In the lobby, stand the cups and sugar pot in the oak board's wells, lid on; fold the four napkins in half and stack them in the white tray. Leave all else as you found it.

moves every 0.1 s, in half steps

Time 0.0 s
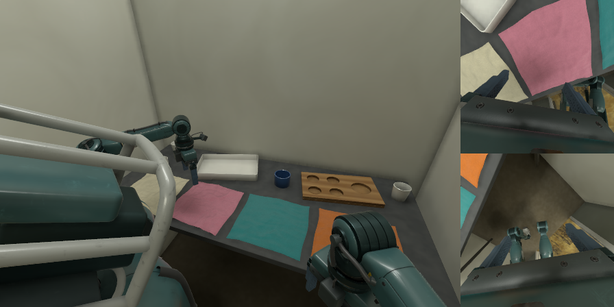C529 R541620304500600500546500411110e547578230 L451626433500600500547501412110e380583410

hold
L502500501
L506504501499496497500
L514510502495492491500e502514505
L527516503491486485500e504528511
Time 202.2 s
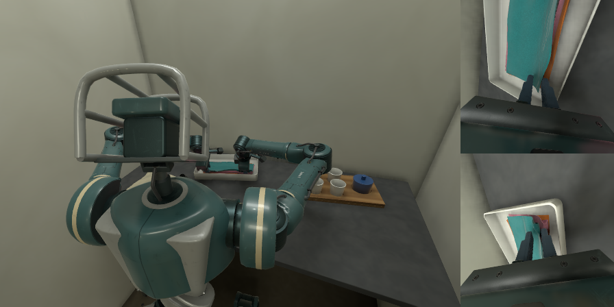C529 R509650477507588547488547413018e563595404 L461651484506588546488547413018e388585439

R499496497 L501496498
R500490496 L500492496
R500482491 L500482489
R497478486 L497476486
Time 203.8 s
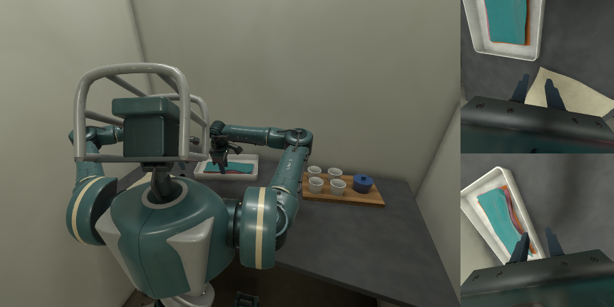C529 R482635456505597523474524406036e549584411 L435636469505597523474524406033e365579429

R408504471488510503500 L413504488487510505500
R407504473487510505500 L413502488488510503505
R407502473487510505500 L413502490487510505500
R410502472487510505505 L413504488487510505503e453512462
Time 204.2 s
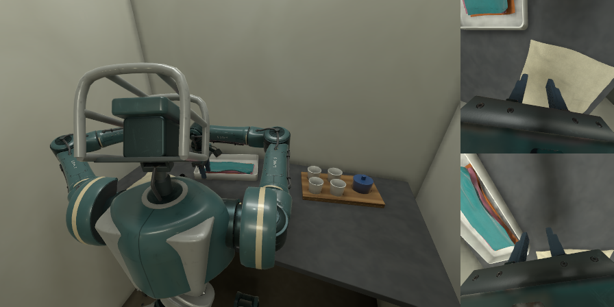C529 R462636451504599513467514407040e532585417 L417637467504599513467514407041e352583421

R408502471487510505500 L413504488487510505500
R407502473487510505500 L413504488487508505500
R411502474488508503500 L417504490487508505500
R419502476488508503503 L425502491488508503503
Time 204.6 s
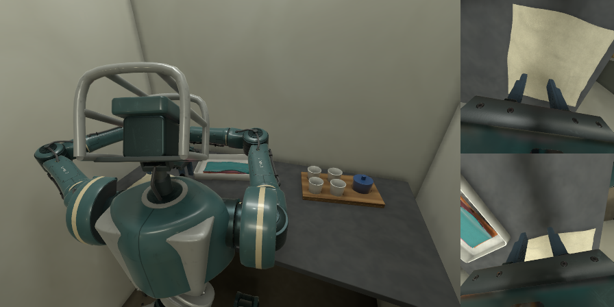C529 R443636445502600503460504408044e515586419 L398637464501600504460504408044e343587413

R440500483492506503500 L444502493490506502500
R464500488495504502500 L465502496495504502500
R485500495 L484500497
hold
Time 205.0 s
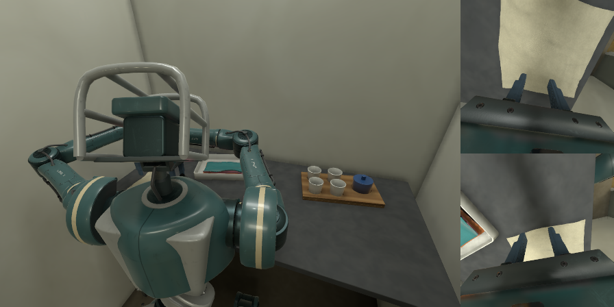C529 R436637443501600500458500409044e507587419 L392638463501600500458500409044e340589409

hold
R500500500
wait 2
B500502501
B501509506
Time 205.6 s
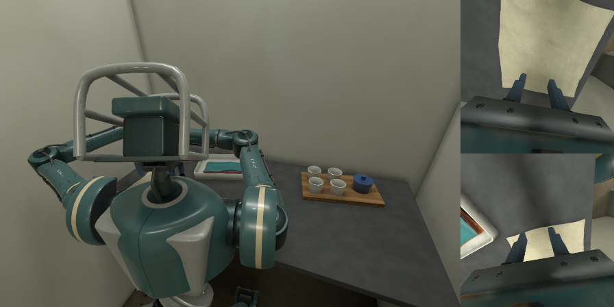C529 R435636443500600500458500409044e506587419 L391637463500600500458500409044e340589409

B502517511
R497502501500500500500 B503523514
B503523514
B503518511
